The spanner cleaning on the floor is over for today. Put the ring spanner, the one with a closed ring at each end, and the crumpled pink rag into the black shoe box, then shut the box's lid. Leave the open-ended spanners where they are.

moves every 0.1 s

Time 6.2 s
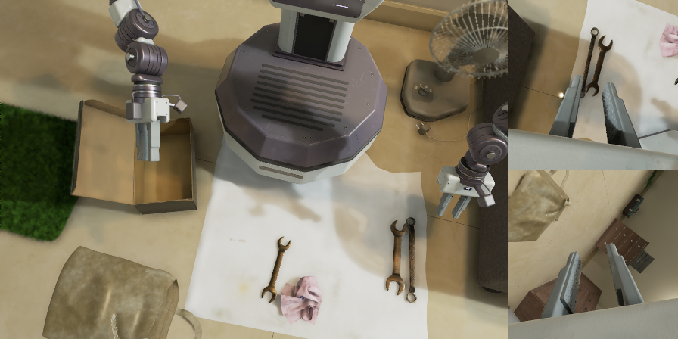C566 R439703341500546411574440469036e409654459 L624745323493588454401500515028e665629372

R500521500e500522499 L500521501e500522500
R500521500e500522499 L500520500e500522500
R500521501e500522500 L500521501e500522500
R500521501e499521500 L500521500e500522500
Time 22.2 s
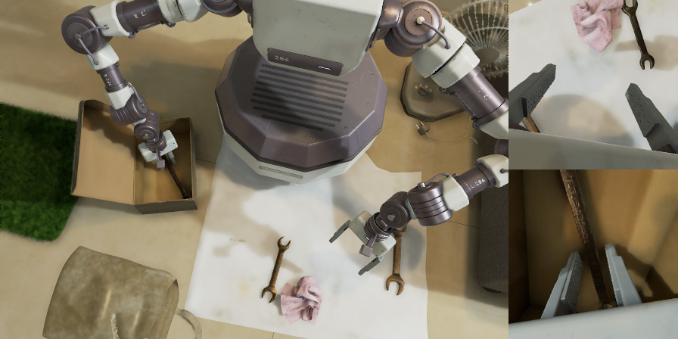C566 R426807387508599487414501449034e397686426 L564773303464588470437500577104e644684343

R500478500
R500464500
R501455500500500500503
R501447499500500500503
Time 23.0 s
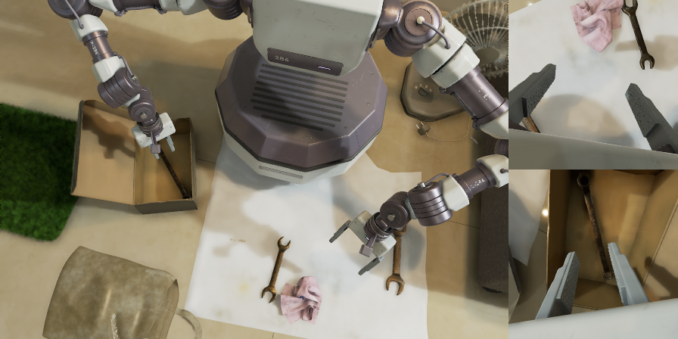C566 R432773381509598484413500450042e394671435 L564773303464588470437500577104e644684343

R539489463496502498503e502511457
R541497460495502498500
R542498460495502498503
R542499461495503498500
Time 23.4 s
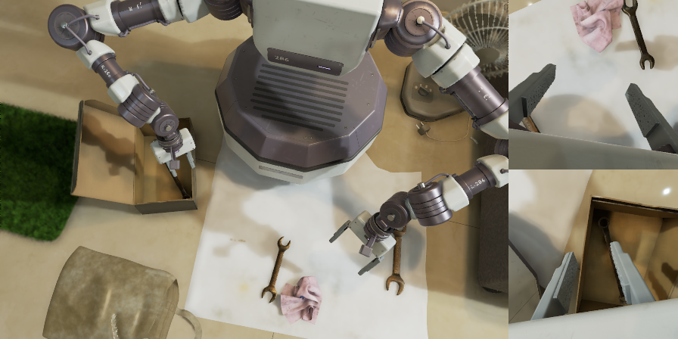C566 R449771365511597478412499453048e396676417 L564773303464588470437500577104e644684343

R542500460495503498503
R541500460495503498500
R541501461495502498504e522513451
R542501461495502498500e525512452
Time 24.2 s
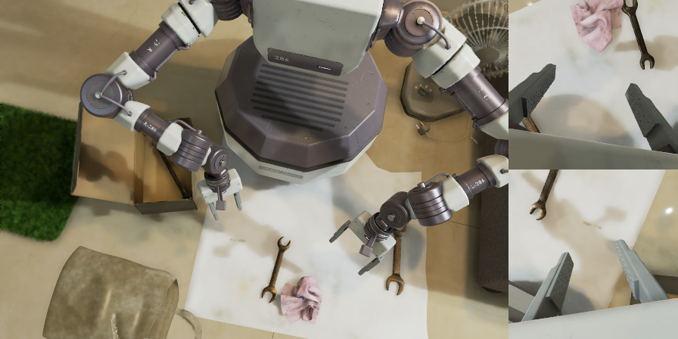C566 R483774332515592464408499460061e415688379 L564773303464588470437500577104e644684343

R542505461495502498504
R541506461495502498500
R540507462495503498504e537513474
R540507463495503498500e538511476
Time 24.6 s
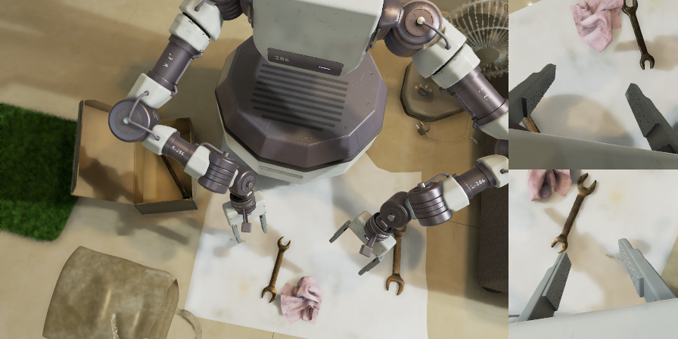C566 R500777316515589458407499463069e431694367 L564773303464588470437500577104e644683343

R541507462495502498504e539512479
R541508462495502498500e540513482
R540508463495502498504e540512484
R538508465495502498500e540510486
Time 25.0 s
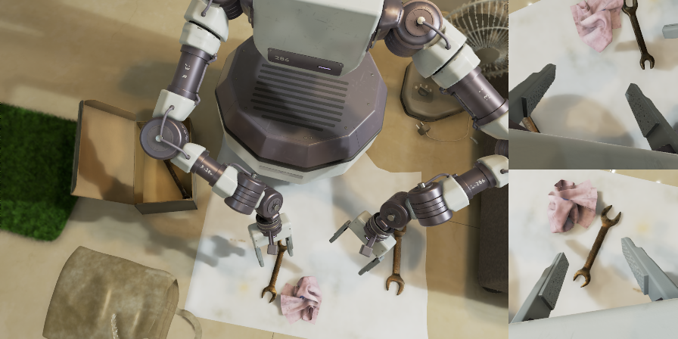C566 R518780300517586452406499466077e448699358 L564773303464588470437500577104e644683343

R535507467495502498500e539508488
R528505474496502498500e532505492
R519503481497502499500
R508501491
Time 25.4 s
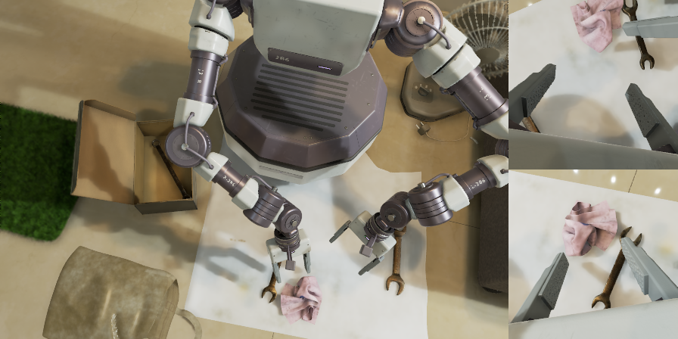C566 R528783290516584448405499469077e462701354 L564773303464588470437500577104e644683343

R503500497
hold
hold
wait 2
R502507495499499499500
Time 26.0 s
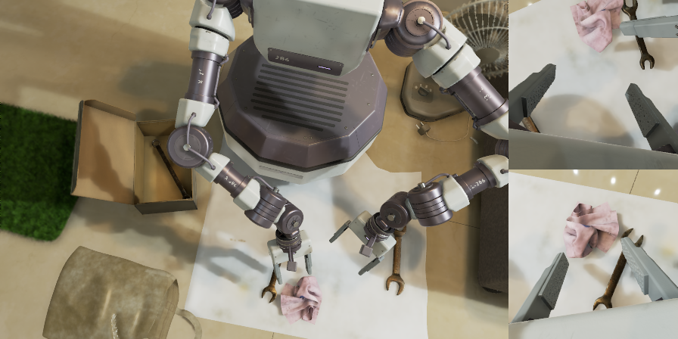C566 R529783290517583447405499469077e463702354 L564773303464588470437500577104e644683343

R504516488
R507526482
R510530478
R509532480
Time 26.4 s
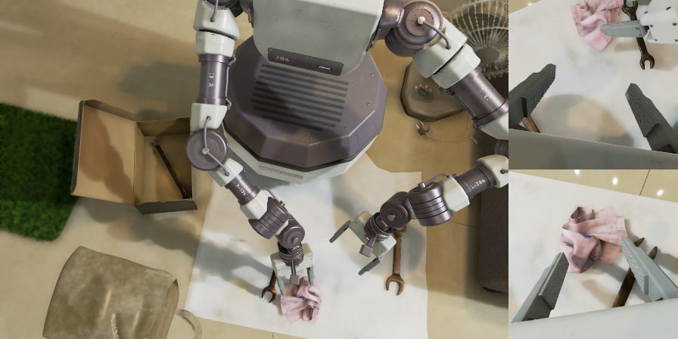C566 R532794282518583447405500468077e472706355 L564773303464588470437500577104e644683343

R507528484
R504524490
R503519494499500500490
R501511497499500500490
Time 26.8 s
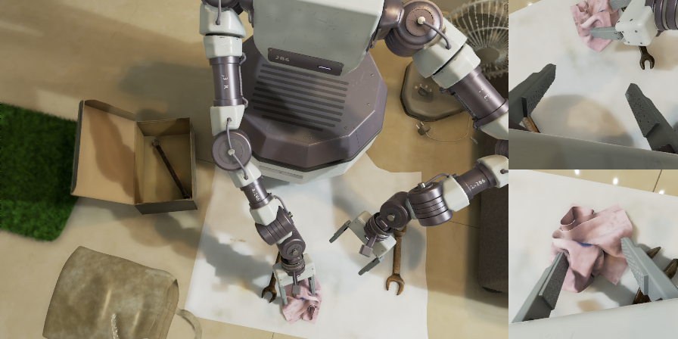C566 R533804278518583447405500468074e486710357 L564773303464588470437500577104e644683343

R501505499500500500490
R500501498500500500490
R500500499500500500490
R500500500499500500490
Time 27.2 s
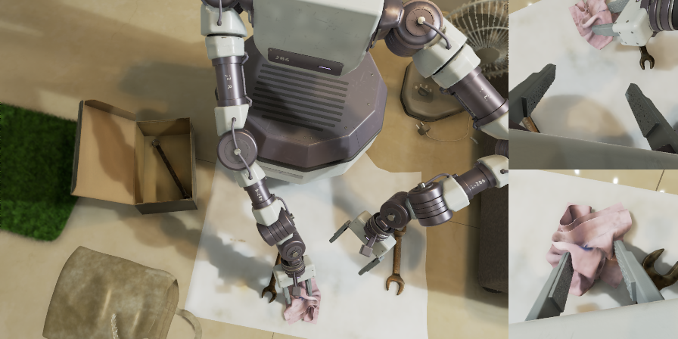C566 R534805277518583447405500468055e489711357 L564773303464588470437500577104e644683343

R500500500500500500490
R500500500500500500490
R500500499500500499490
R500501500500500500490
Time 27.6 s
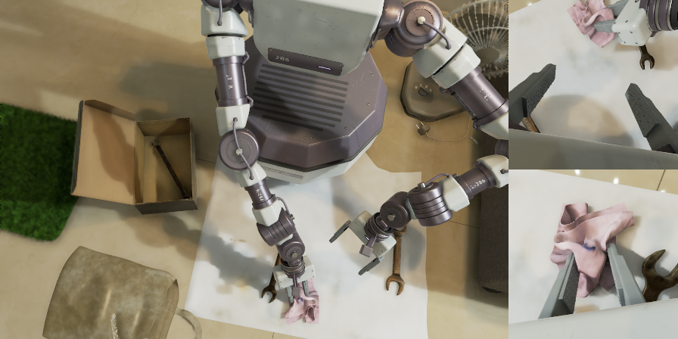C566 R533806277518583447405500468034e490711358 L564773303464588470437500577104e644683343

R500500500500500500490
R501499500500500500490
R500500500500500500490
R501499500500500500490
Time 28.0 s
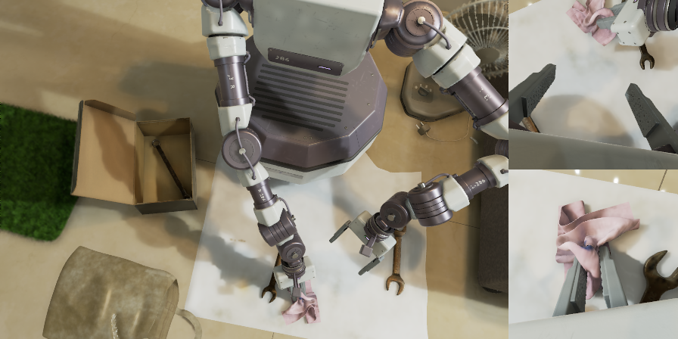C566 R534806277518583447405500468017e492711358 L564773303464588470437500577104e644683343

R499499500499500500491
R499498500499500500493
R499499501
hold
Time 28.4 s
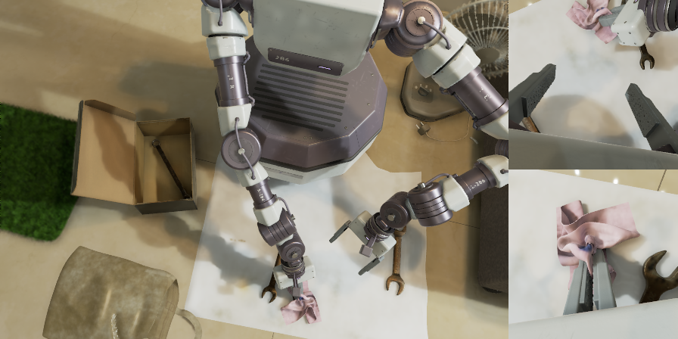C566 R534806277518583446405500468005e491711358 L564773303464588470437500577104e644683343

hold
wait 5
R500489500
R500477501e477488490
R495464504e462481486
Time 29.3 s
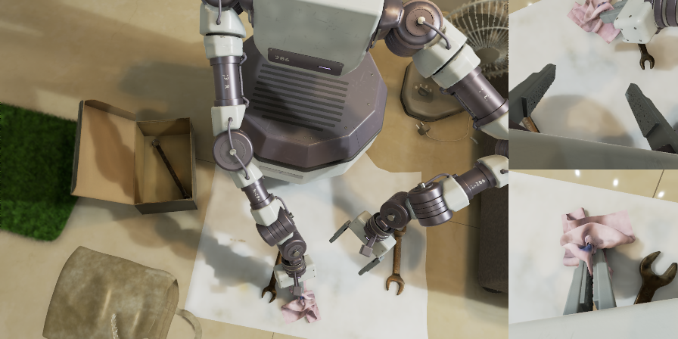C566 R534800277518582446405500468004e486709356 L564773303464588470437500577104e644683343

R492455509
R486453515
R483457520
R483468518
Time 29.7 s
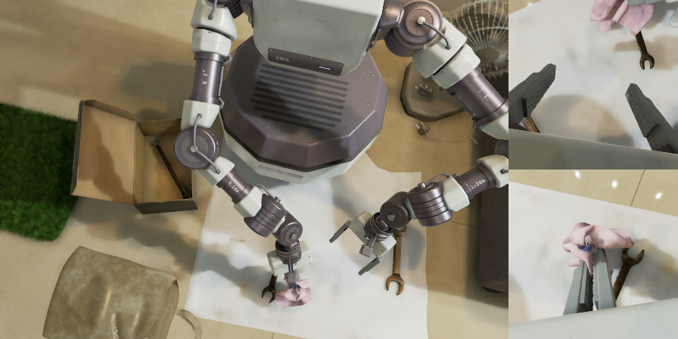C566 R528782283518582446405500468004e466701353 L564773303464588470437500577104e644683343

R488478513
R494488507
hold
hold
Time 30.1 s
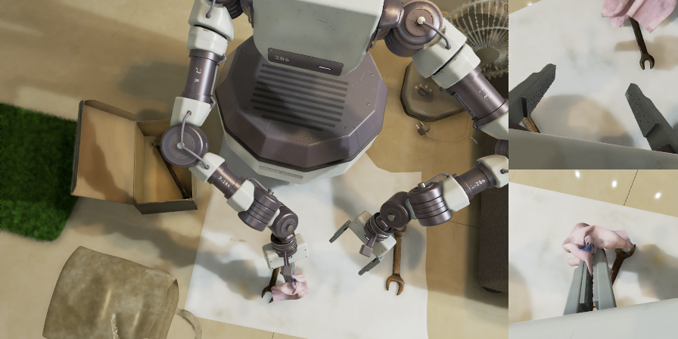C566 R526778286518582446405500468004e460699354 L564773303464588470437500577104e645683343

hold
hold
hold
hold
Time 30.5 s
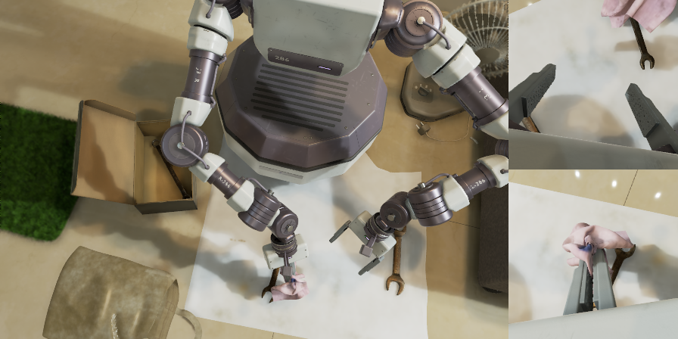C566 R526779286518583446405500468004e460699354 L564773303464588470437500577104e644683343

R492497507501501500500e492497501
R484495514501502500500e482497504
R473493523501503500500e470497509
R466491530501503500500e463497514
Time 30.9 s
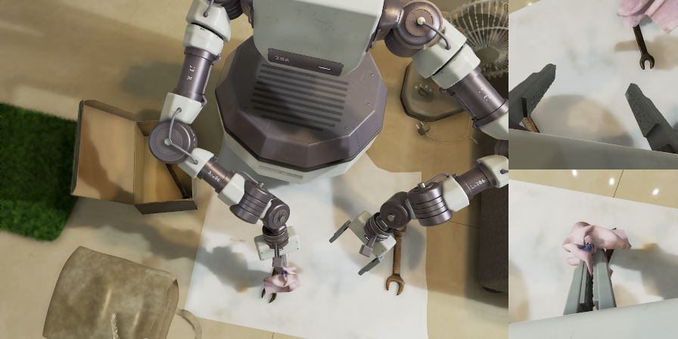C566 R518777293516583447404500471004e453698355 L564773303464588470437500577104e644684343

R460489534502504500500e458496518
R459488536502505500500e459495520
R458489537502505500500e460494522
R458489537502504500500e462493524
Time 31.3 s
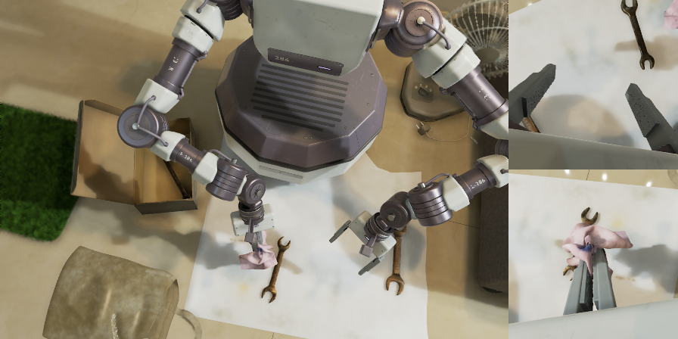C566 R501772308513584448403501477004e436696363 L564773303464588470437500577104e645683343

R457491537502505500500e463492526
R457492537502505501500
R457493537502505501500
R457494537503505500500
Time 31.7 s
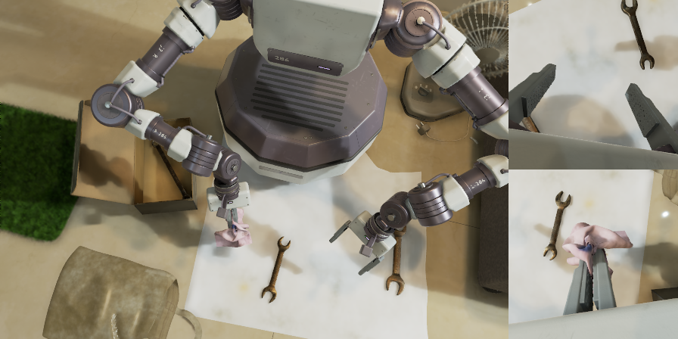C566 R483769323509586449401501484004e421692375 L564773303464588470437500577104e645684343

R457496538503505500500
R458497538502505500500e468487541
R458498538502505500500e470487545
R457498538503505501500
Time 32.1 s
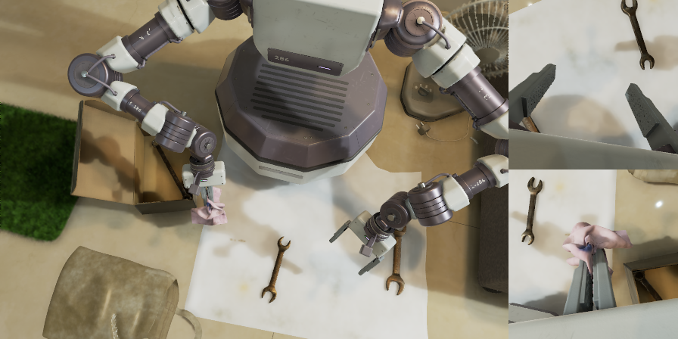C566 R466768339505588452400501491004e407688392 L564773303464588470437500577104e645683343

R457500538503505501500
R457500537502506500500
R457501538502506500500
R457501537502506500500
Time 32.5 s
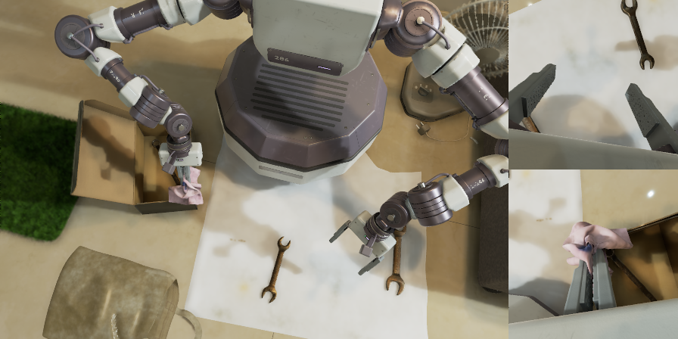C566 R448768354501589455400501500004e397682416 L564773303464588470437500577104e645684343

R458501537502505500500
R458504536502505500500
R461514534502505500500
R468527529501504500500
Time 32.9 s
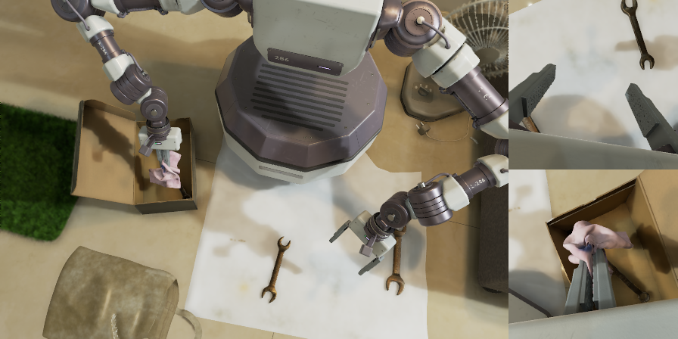C566 R431772368498591458400501507004e395674437 L564773303464588470437500577104e645684343

R480541519501503501500
R491550509
R499551502e504528481
R500545501
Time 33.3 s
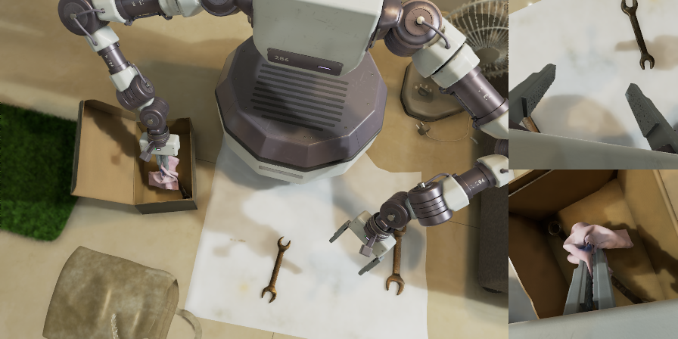C566 R427792372497591458400500508004e396681436 L564773303464588470437500577104e644684343

R500534500
R501525501500500500540
R501513500500500500540
R500504500500500500540
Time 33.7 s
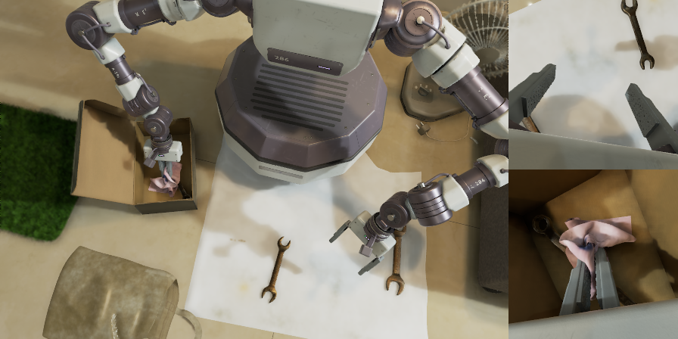C566 R427801372497591458400500509013e398688432 L564773303464588470437500577104e644684343

R500499500500500500540
R500499500500500500533
hold
hold
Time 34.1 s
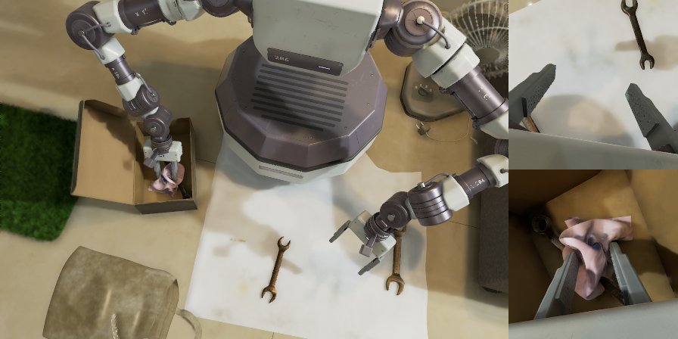C566 R427801372497591458400500509048e398688432 L564773303464588470437500577104e644684343

hold
hold
hold
R500489500
R500478500
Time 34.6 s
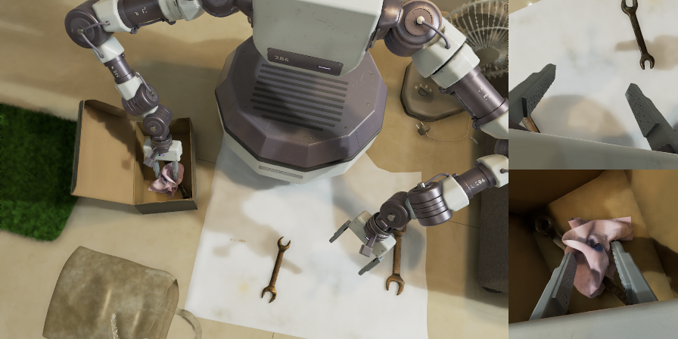C566 R428798372497591458400500508050e398687432 L564773303464588470437500577104e644684343

R499464500500500500503
R500454500
R498447499
R495446499500499500494
